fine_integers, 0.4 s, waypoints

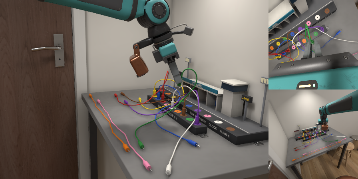R 695 -4 162, 38 -12 -92, -30 -95 0, 10. Camera 292 -757 342, 31 92 -25, 95 -32 1
69515,-384,16152,29863,-4553,6194,1015

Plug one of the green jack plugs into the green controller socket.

70338,-2005,15915,29827,-4462,6327,41
